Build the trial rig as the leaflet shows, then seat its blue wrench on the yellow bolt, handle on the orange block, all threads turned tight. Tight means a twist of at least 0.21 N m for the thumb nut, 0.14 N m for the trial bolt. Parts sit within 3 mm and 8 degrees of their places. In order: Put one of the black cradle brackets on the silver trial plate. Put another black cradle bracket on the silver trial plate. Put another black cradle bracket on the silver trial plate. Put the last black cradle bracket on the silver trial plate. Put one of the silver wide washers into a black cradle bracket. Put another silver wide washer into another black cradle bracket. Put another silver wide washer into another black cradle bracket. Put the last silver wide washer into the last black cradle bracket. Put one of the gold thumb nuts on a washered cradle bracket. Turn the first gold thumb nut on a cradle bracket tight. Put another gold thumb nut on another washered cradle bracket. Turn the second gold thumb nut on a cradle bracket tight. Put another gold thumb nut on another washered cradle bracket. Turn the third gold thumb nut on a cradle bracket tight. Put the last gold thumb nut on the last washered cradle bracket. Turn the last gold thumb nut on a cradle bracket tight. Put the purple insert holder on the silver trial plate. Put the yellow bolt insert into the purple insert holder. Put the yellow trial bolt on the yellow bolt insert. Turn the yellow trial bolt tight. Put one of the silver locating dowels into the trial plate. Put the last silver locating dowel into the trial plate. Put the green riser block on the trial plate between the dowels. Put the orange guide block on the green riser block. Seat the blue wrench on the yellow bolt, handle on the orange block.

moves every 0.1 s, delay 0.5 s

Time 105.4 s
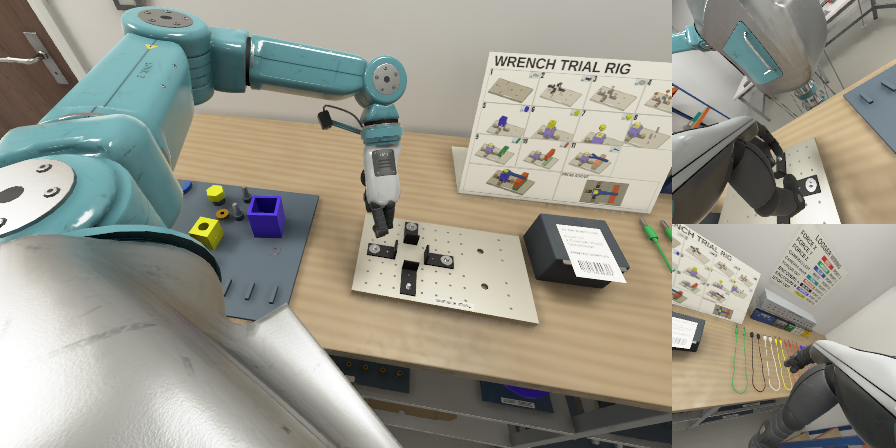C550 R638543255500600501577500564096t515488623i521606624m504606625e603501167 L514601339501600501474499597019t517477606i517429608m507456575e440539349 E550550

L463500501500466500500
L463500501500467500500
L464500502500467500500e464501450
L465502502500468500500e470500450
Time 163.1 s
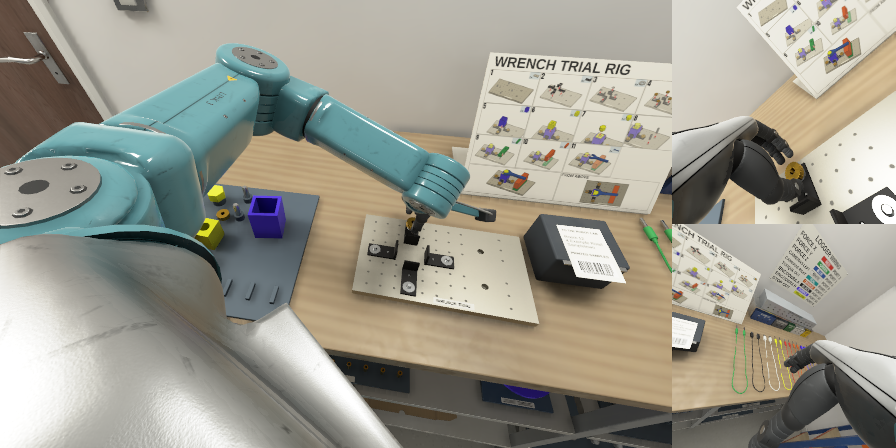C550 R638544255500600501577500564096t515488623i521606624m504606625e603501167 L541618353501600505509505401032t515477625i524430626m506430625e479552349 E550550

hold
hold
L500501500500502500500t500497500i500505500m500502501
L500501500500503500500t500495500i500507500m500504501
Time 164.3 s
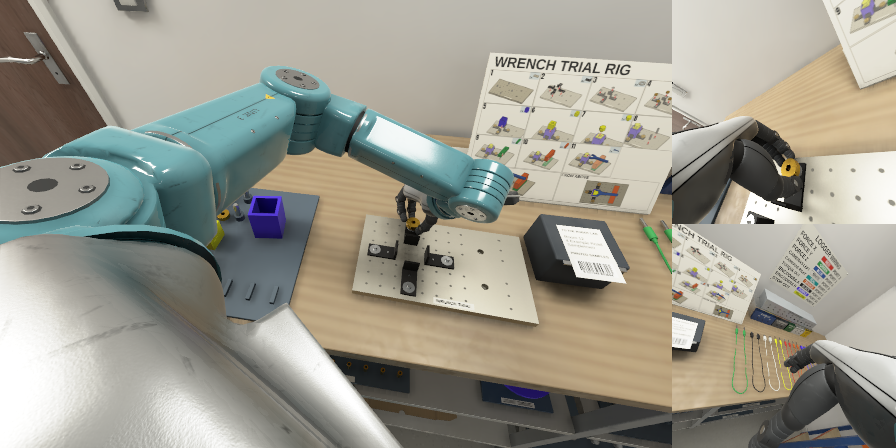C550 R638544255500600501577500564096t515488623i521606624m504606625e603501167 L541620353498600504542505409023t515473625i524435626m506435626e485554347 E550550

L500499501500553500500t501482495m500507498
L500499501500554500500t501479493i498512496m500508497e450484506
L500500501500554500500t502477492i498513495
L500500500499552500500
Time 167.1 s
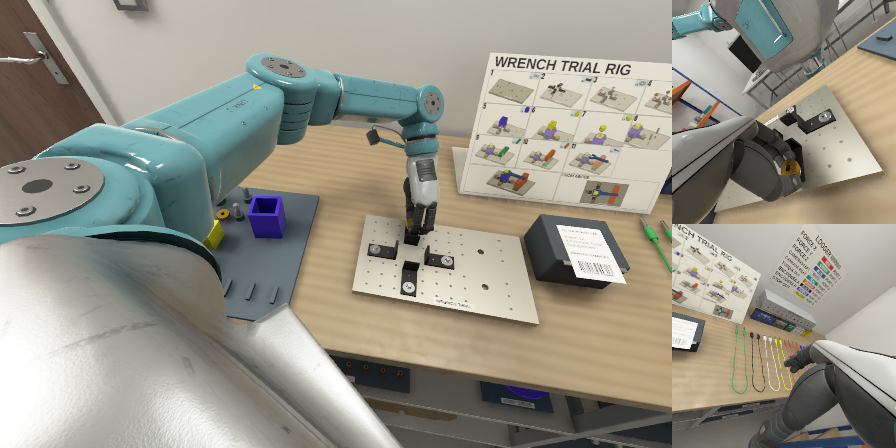C550 R638544255500600500577500564096t515488623i521606624m504606625e603501167 L541620353501600494499506600019t515472624i524438625m506437625e489552346 E550550

L500500499501501501500t501484496i499508498
L500500499501502501500t500495499i499502500m500501500
L500500499501503501500t500501500i499499500m500499500
L500500500501503500500t500501500i499498500m500498500
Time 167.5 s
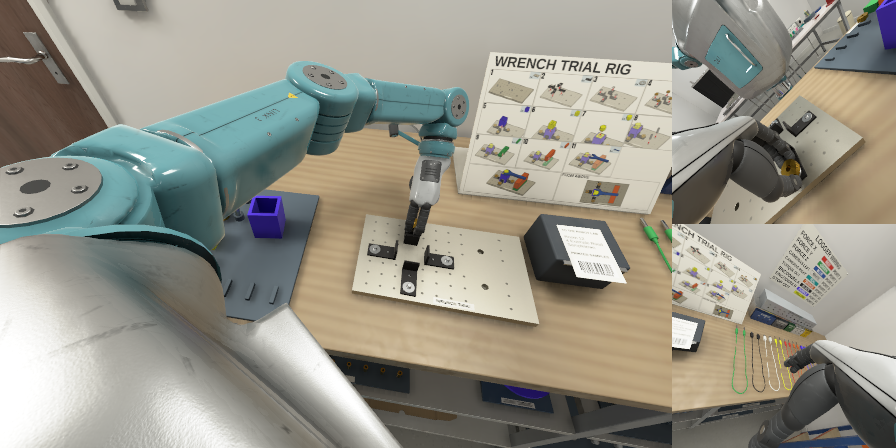C550 R638544255500600501577500564096t515488623i521606624m504606625e603501167 L541620353500600494520506598020t515472624i524437625m506437625e494552343 E550550

L500500500501501500500t499501500i500498500m500497500
L500498500501490501500t499502500i500498500m500496500
L499495500501477501500t499504499i500494499m500492500
L499495501502462501500m500491501e454491519
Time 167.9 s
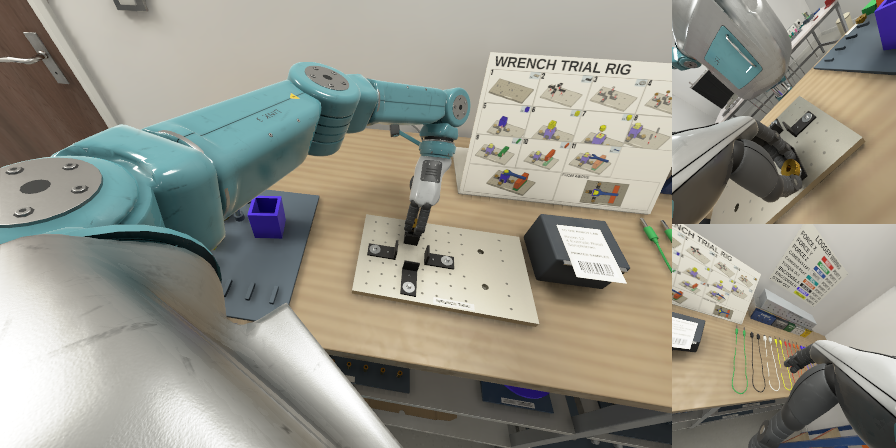C550 R638544255500600501577500564096t515488623i521606624m504606625e603501167 L541620353499600494522506597021t516473624i524437626m506438625e495552343 E550550

L499495501501451500500t500502500i500496500m501492501e441489519
L499496501500446500500t500499500m501498500e437489515
L499497501500445500500e438489509
L499500500500448500500m500501500
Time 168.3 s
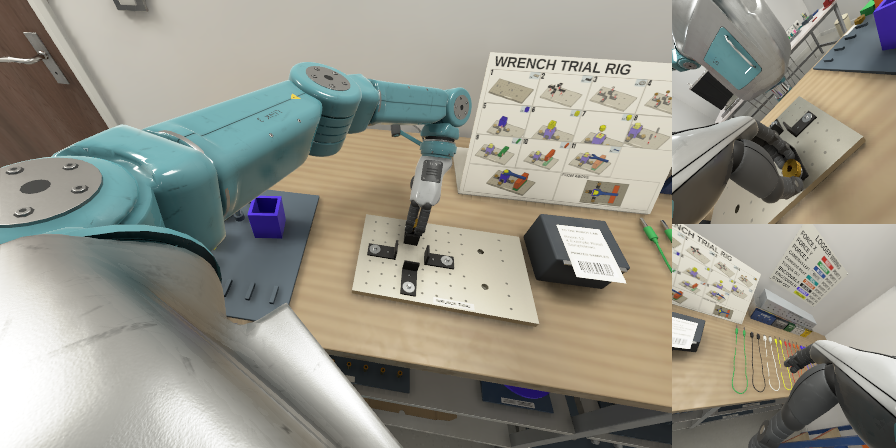C550 R638544255500600501577500564096t515488623i521606624m504606625e603501167 L541619353500600494514506599025t515476625i524434626m506436624e490552345 E550550

L499500500501453499500
L499500500501459499500
L500499500500466499500e482483499
L501500500500473499500
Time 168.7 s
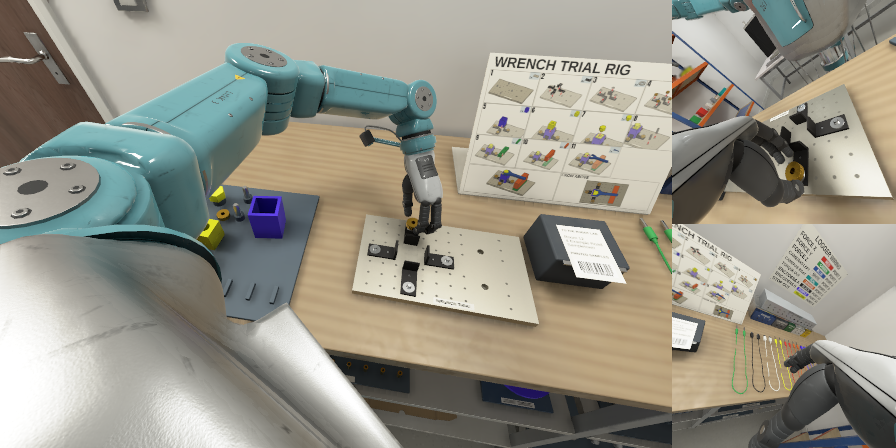C550 R638544255500600501577500564096t515488623i521606624m504606625e603501167 L541617353502600496447504584034t515478624i524429626m507428625e466547351 E550550

L500500500500478500500
L499500499500481500500
L500499500500483500500e494500499
L500500500500483500500
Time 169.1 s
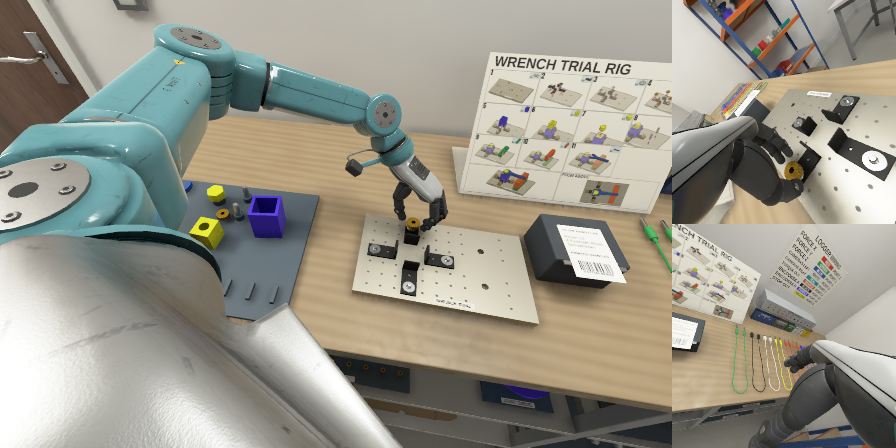C550 R638543255500600501577500564096t515488623i521606624m504606625e603501167 L541617353504600499406504534033t515477624i524429626m506429625e452542351 E550550

L500501500500482500500
L501500500500478499500
L500500501500474500500
L500500501500467500500
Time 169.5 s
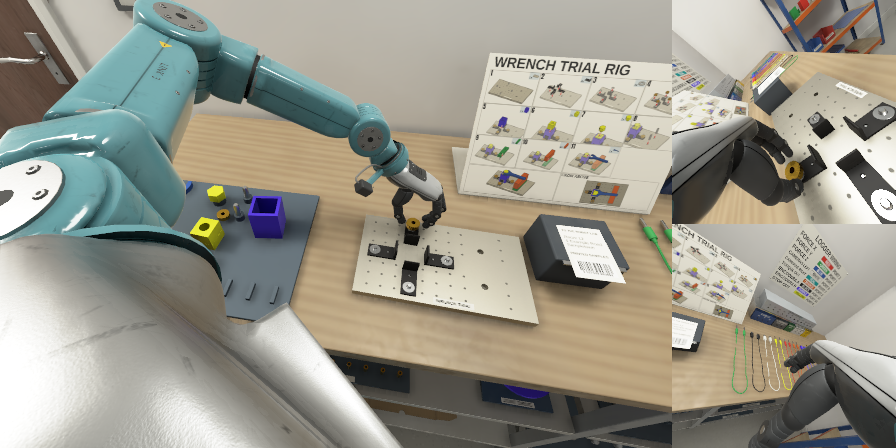C550 R638544255500600501577500564096t515488623i521606624m504606625e603501167 L541617353504600500400504504033t515477624i524429626m506429625e451538351 E550550

L501499500500461499500e512509502
L501499500501454499500
L501499500501449500500
L501500500500446500500
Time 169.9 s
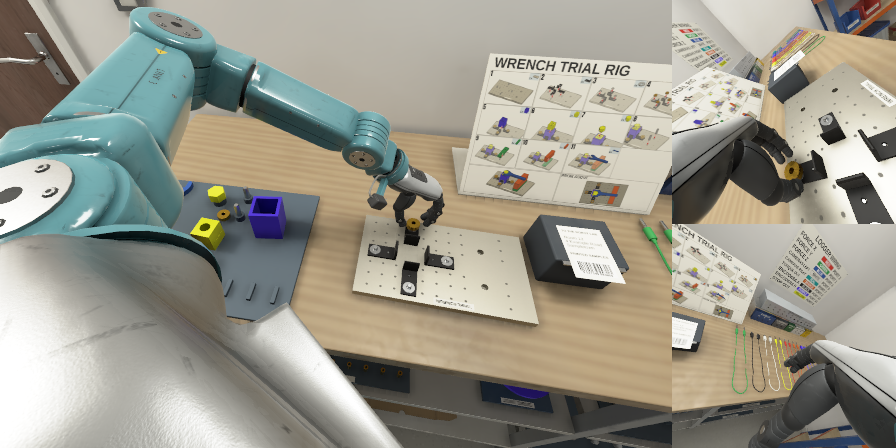C550 R638544255500600501577500564096t515488623i521606624m504606625e603501167 L541618353504600501403504475033t515477624i524429626m506429625e449542351 E550550

L501501499500445500500e554510496
L500504499500445501500e556508492
L500505499500446502500e551511489
L500506499500456502500e540514488
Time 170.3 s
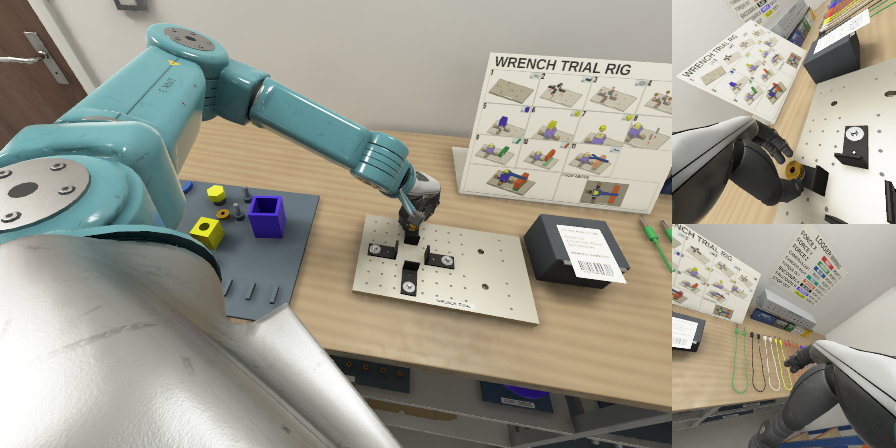C550 R638544255500600501577500564096t515488623i521606624m504606625e603501167 L541617353503600503435505424033t515477624i524429626m506429625e458547352 E550550

L500506499500468501500e527511490
L500504499500483501500
L500502499500494500500
L500500500500499500500
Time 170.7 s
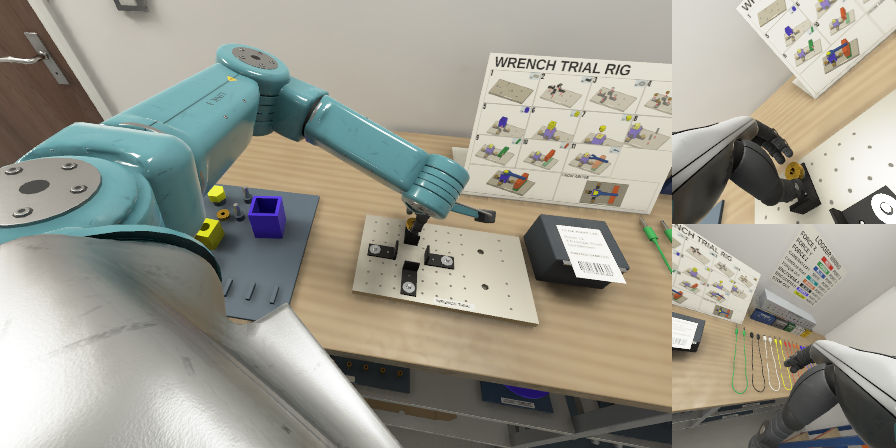C550 R638544255500600501577500564096t515488623i521606624m504606625e603501167 L541618353500600505509504400033t515477624i524429626m506429625e479552349 E550550

L500500500
Lt500499501i500504500m500502501
L500500500500502500500t500493501i500506500m500504501
L500500500500503500500t500496500i500506500m500505500
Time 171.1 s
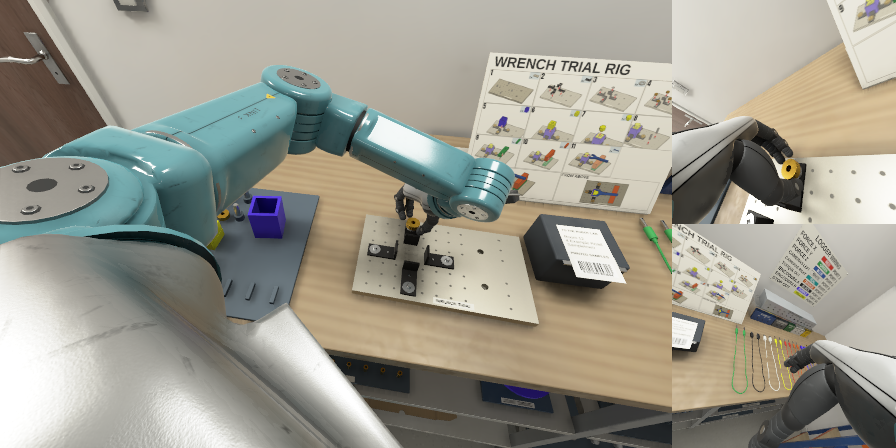C550 R638544255500600501577500564096t515488623i521606624m504606625e603501167 L541620353498600504547505412033t515477624i524429626m506429625e486555346 E550550

L500500500500503500500t500494500i500506500m500506500
L500500500500504500500t500498499i500502499m500501499
L500500500500504500500t501489497i499506498m500504498
L500500500500505500500t502479493i498510496m499508496
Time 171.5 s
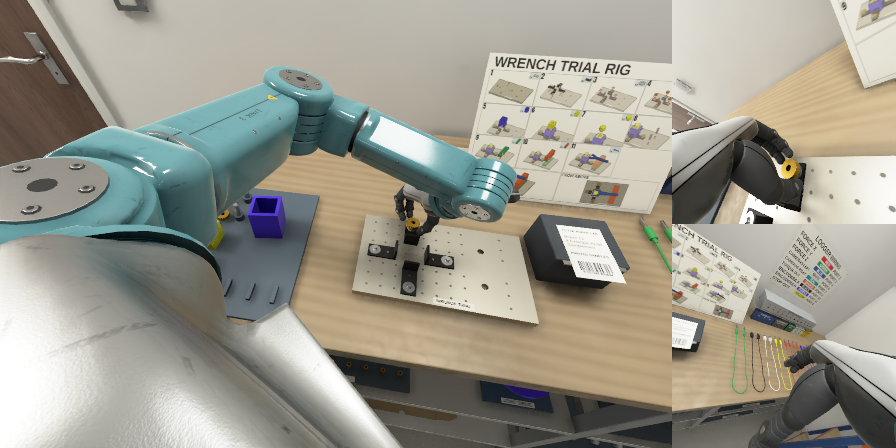C550 R638544255500600501577500564096t515488623i521606624m504606625e603501167 L541620353498600504546505411029t515475625i524433626m506431626e486554346 E550550

L500500500500513500500t502474491i498513496m499511496
L500499501500524500500t502478493i498512497m500509497
L500499501500538500500t501483495i498509497m500506498
L500500501500550500500t501482494i498510497m500506497e458485511
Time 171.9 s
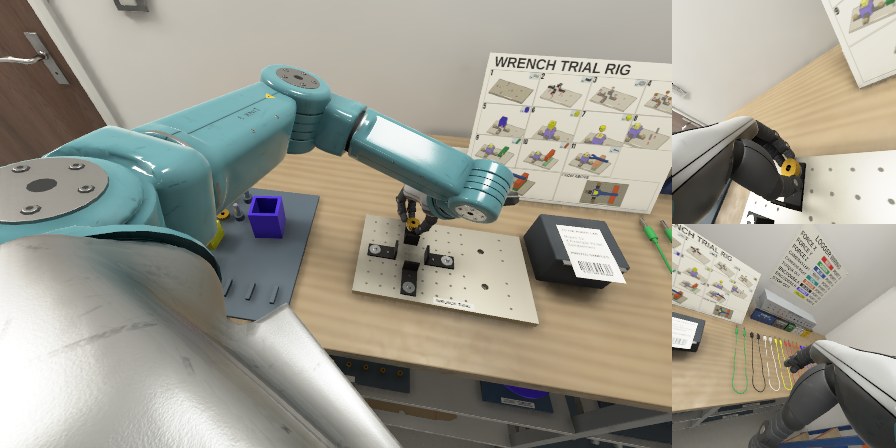C550 R638544255500600501577500564096t515488623i521606624m504606625e603501167 L541620353498600504541505409022t516472624i524435625m506435625e485554347 E550550

L500500501500557500500t502479493m500507497
L500499501500558500500t502476492i499512497m500508497e446483506
L500499501499557499500t502475491i498512496m500509497
L500500501499554499500
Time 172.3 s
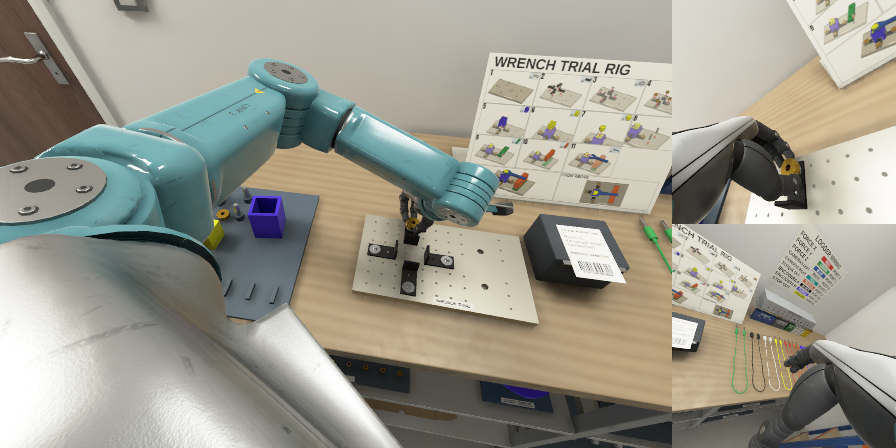C550 R638544255500600501577500564096t515488623i521606624m504606625e603501167 L541620353499600505508505400020t516471624i524436625m506436625e478552349 E550550

L500500501500548500500i498512496e475487498
L500500500500541500500t501477492m500508497
L501500500499533499500
L501500500499526499500e503488501
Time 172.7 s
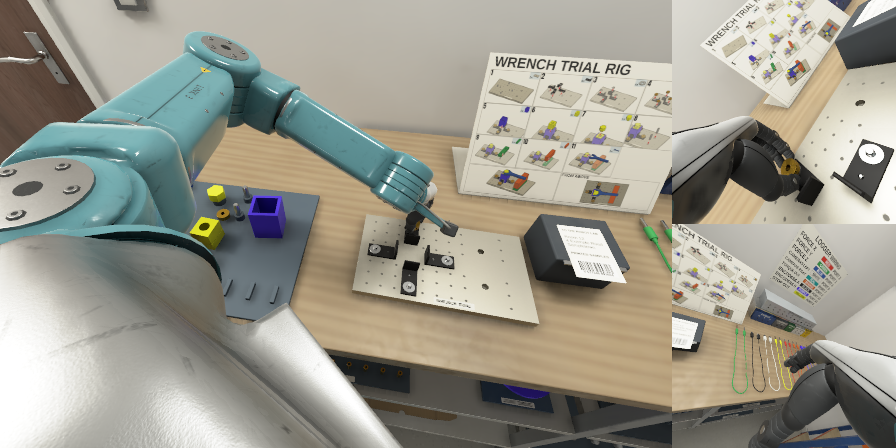C550 R638543255500600501577500564096t515488623i521606624m504606625e603501167 L541620353502600503432504427019t516471624i524436625m506436624e457545352 E550550

L501500500500521500500t501479493i498511497e505494501
L501500500500517500500
L501500500500516500500
L501500500500516500500i498511496m500507497
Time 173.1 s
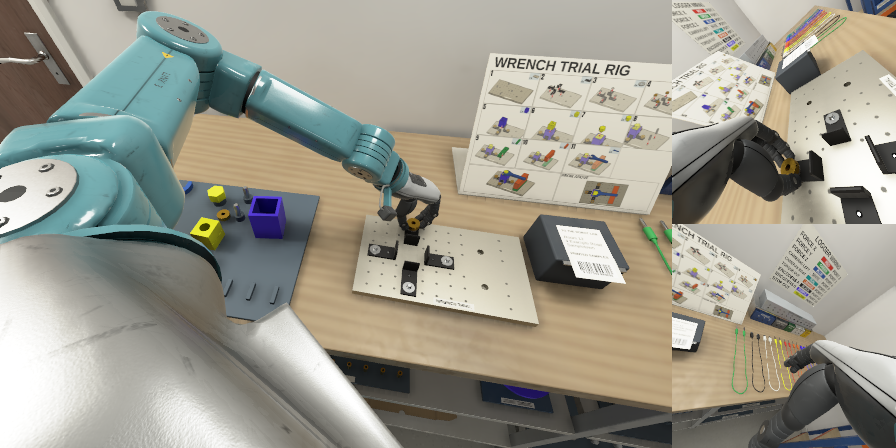C550 R638544255500600501577500564096t515488623i521606624m504606625e603501167 L541620353504600501402504479019t515470624i524436625m506436625e451540351 E550550

L501500500500520500500t501480493
L501500500500525500500
L501500500500532500500
L501500499499538500500t500478493
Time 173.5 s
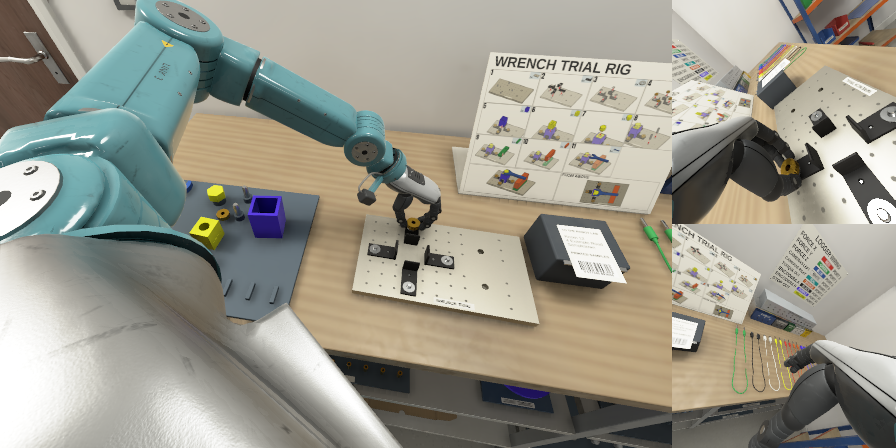C550 R638543255500600501577500564096t515488623i521606624m504606625e603501167 L541620353505600500400505506019t515471624i524436626m506436625e452538352 E550550

L501499499499536500500
L501499499499529500500
L501499499500517500500
L500499498500507500500
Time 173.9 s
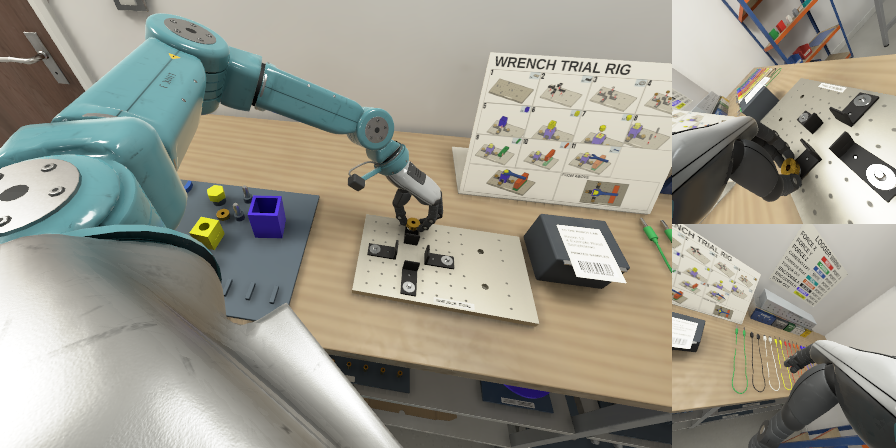C550 R638543255500600501577500564096t515488623i521606624m504606625e603501167 L541620353504600499409504540020t516471624i524436625m506437625e455544352 E550550

hold
hold
L501499499500502501500t500483495i499509498m500506498
L501499499500503501500t500494498i500503499m500502499
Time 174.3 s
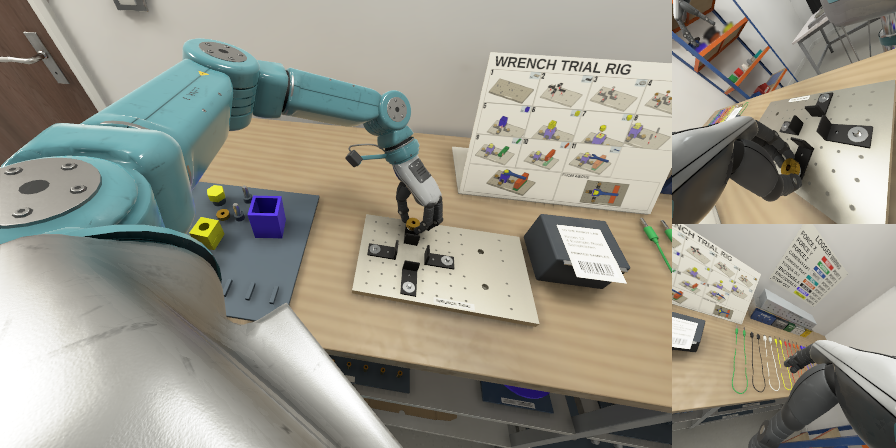C550 R638543255500600501577500564096t515488623i521606624m504606625e603501167 L541620353504600496432505573020t516471624i524436625m506437625e463549351 E550550

L500499499500503501500t500501500i500499500m500499500
Lt500501500m500499500
L500497499500491500500t499501500i499498500m500498500e492494501
L500495499500479500500t499501500i500498500m500497500
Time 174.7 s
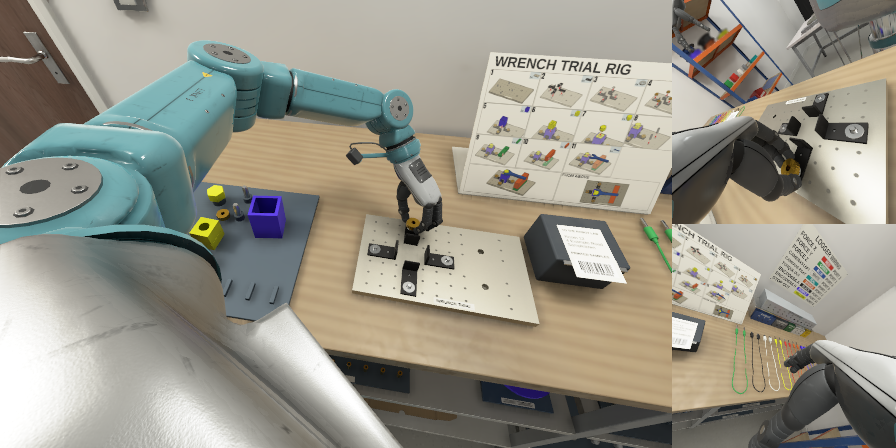C550 R638543255500600501577500564096t515488623i521606624m504606625e603501167 L541620353504600497434505575020t516471624i524436625m506436625e464549351 E550550

L499494499500468500500t500503500i500496500m500496500
L499496499500463501500
L500497500500465500500e479483499
L500498500500471499500t500501500i500499500m500499500
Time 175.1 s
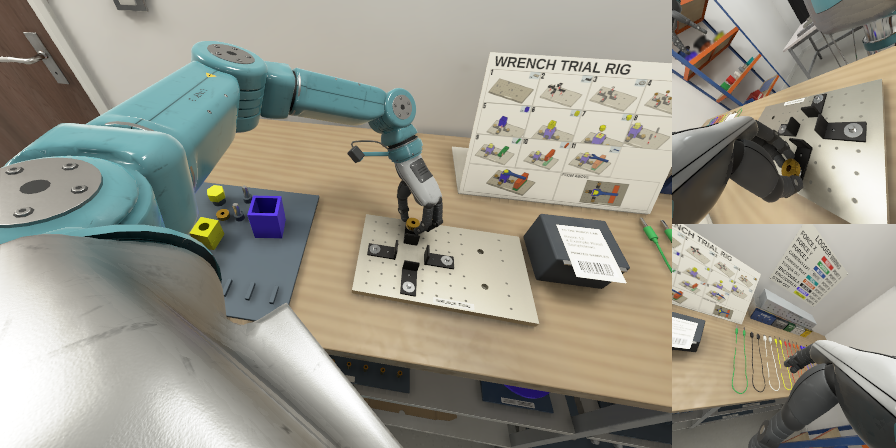C550 R638544255500600501577500564096t515488623i521606624m504606625e603501167 L541619353503600497432505573024t516474625i524435625m506435625e463548351 E550550

L500499500500476499500i500499500m500499500
L500501499499479500500
L500503499499482500500e498496500
L500504500500484500500
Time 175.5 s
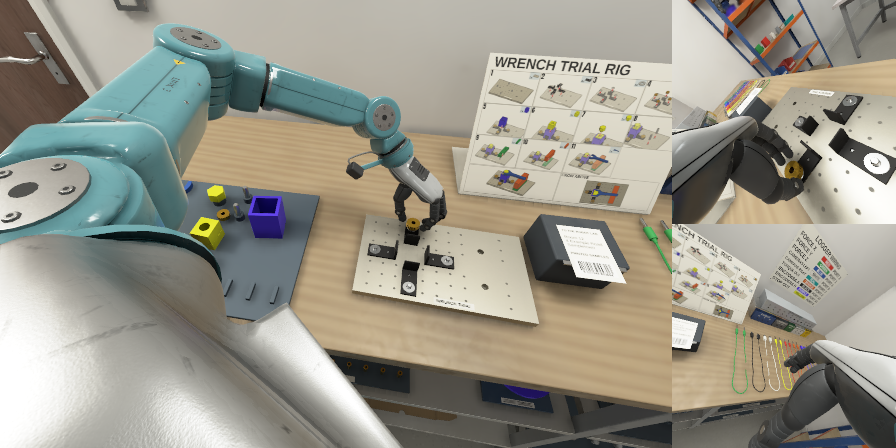C550 R638544255500600501577500564096t515488623i521606624m504606625e603501167 L541618353504600499405504532031t516477625i524431625m506431625e453543352 E550550

L499506501500487500500
L500505501500490500500
L500503500500494500500
hold
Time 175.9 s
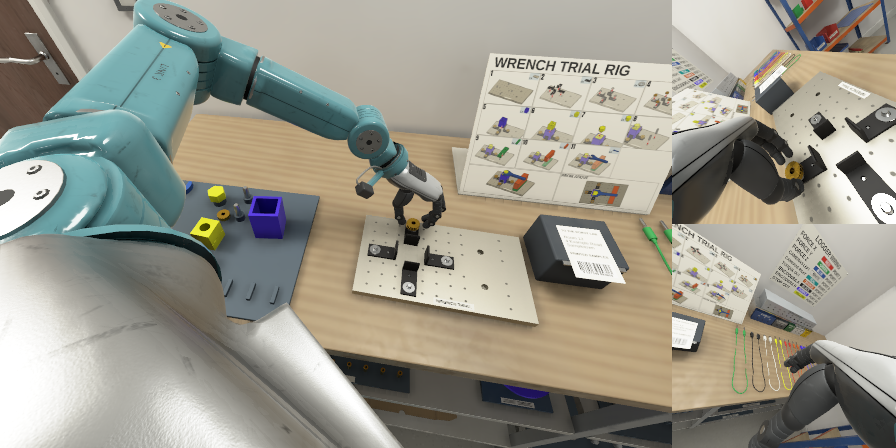C550 R638544255500600501577500564096t515488623i521606624m504606625e603501167 L541618353505600500400505501032t516477625i524430625m506430625e451538351 E550550

hold
hold
L500500501500501500500t499494500i500506500m500505501
L500500501500503500500t499489500i500511500m500510501
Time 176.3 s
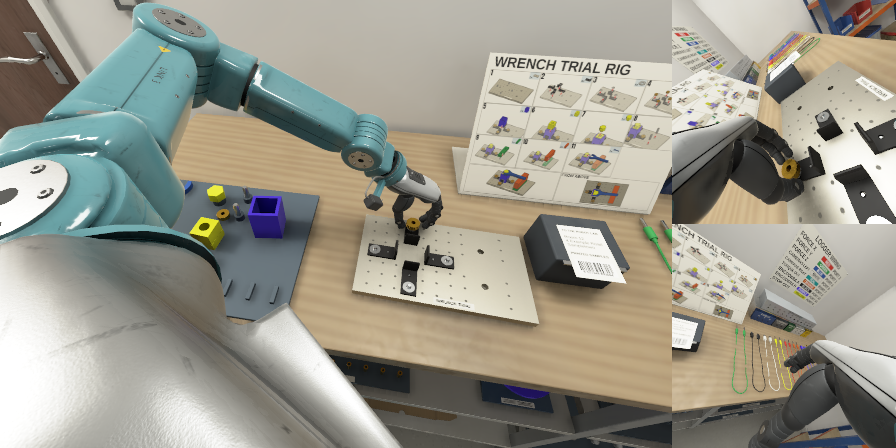C550 R638544255500600501577500564096t515488623i521606624m504606625e603501167 L541620353505600501401505487032t516477625i524430625m506430625e450540351 E550550

L501500500500504500500t500490498i500505499m500503499
L501500500500504500500t502478493i499509497m500508496
L500501500500503500500t504465484i497515493m499513492
L501500500500503500500t504463483i497517494m499515493
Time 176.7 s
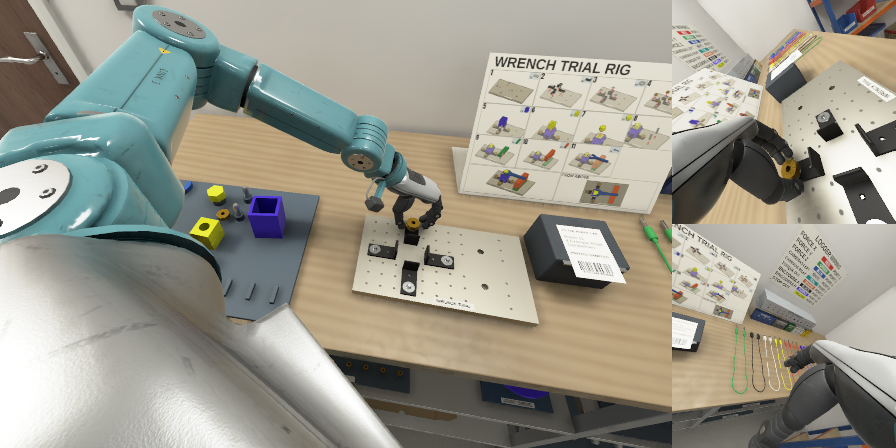C550 R638544255500600501577500564096t515488623i521606624m504606625e603501167 L541620353505600501401505487030t515476625i524431625m506431625e450540351 E550550

L502499500500504500500t504463483i497519493m499517493
L502499500500506500500
L502499500500508500500m500516493e500502500
L501500500500511500500
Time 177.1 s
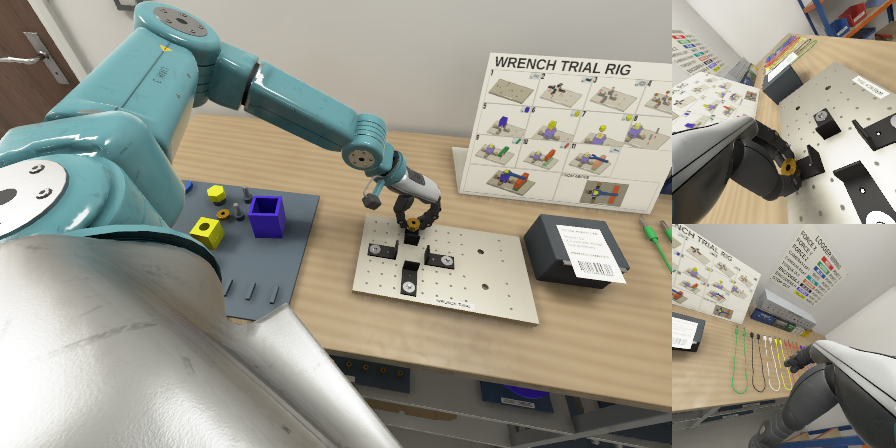C550 R638544255500600501577500564096t515488623i521606624m504606625e603501167 L541620353505600500400505492019t515470624i524436625m506436624e451539351 E550550

L501500500500515499500
L501500500500518499500t504465484i497517494m500514494
L501500500500523500500
L501500500500529500500t503467485m501513494
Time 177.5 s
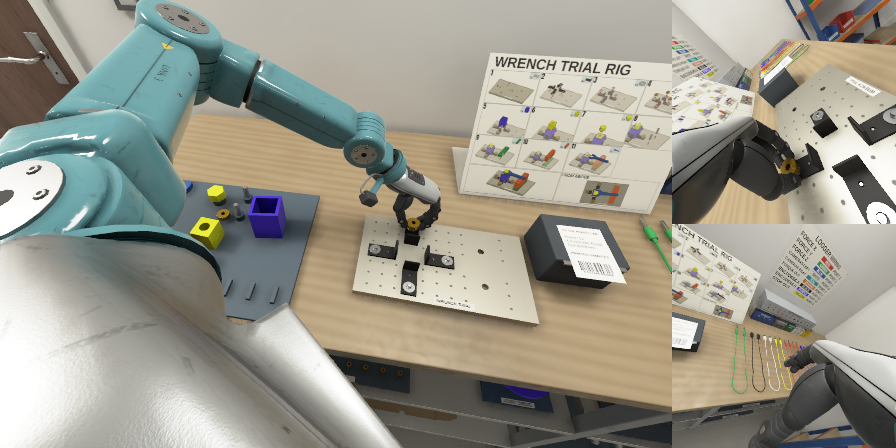C550 R638544255500600501577500564096t515488623i521606624m504606625e603501167 L541620353504600500400504500018t515470624i524437625m505437624e452539351 E550550

L501500500500538500500
L501500499499546500500t502468486i497517494
L501500499499553500500e549512498
L501500499499555499500
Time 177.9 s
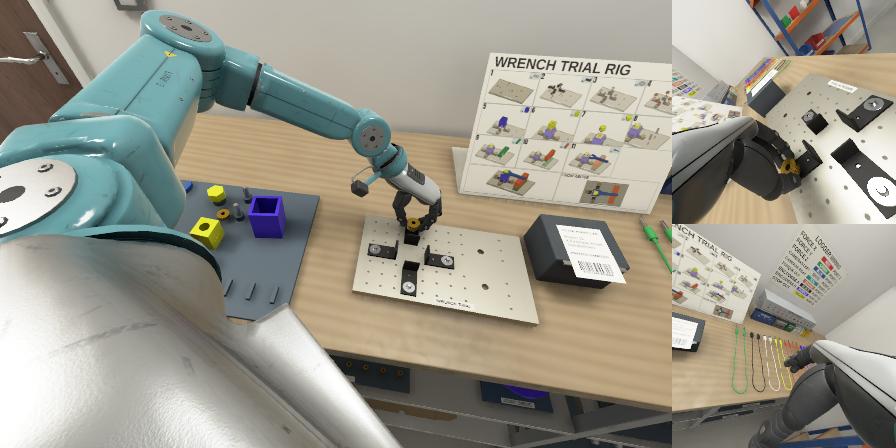C550 R638544255500600501577500564096t515488623i521606624m504606625e603501167 L541620353504600499404504526018t516470624i524436625m505437625e453543351 E550550

L501499498499547500500
L500499498500535500500
L500499498500520500500
hold
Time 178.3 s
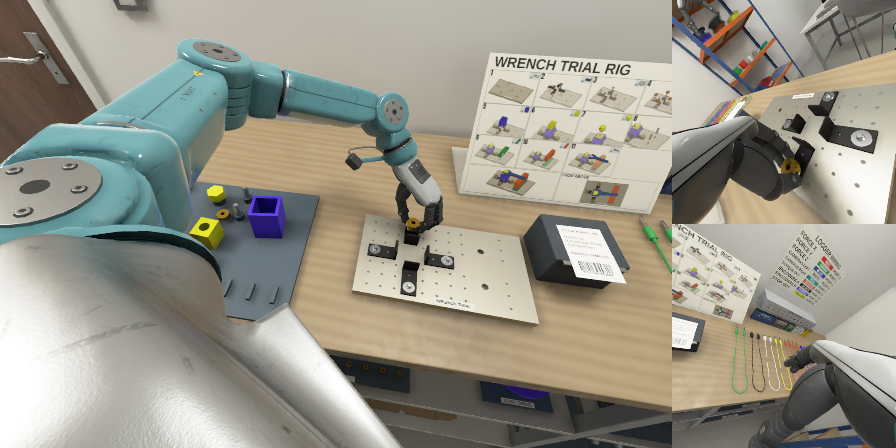C550 R638544255500600501577500564096t515488623i521606624m504606625e603501167 L541620353503600497438504578018t516470624i524436625m507436625e466549351 E550550

Lt497468486m499512495
hold
L499499498500500501500t497475491i499513496m500508497
L499499498500498501500t499491498i500504499m501503499
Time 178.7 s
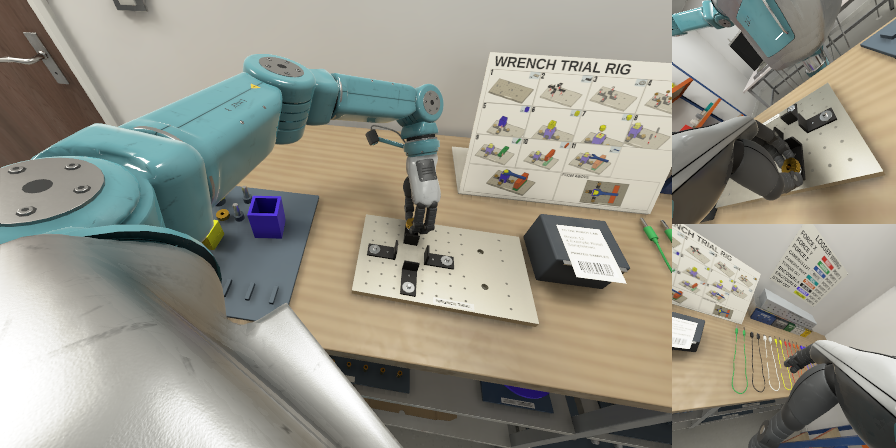C550 R638544255500600501577500564096t515488623i521606624m504606625e603501167 L541620353502600495485505599018t519470624i523435625m506438624e482552348 E550550

L499499498500495501500t500501500i500499500m501499500
L499500498500494500500t500501500i499498500m500498500e493496503
L499500499499493500500t500501500i499498500m500498500
L499497499500490500500t500501499i500497500m500497500
L499495500500484500500t500505499i500495500m500494500
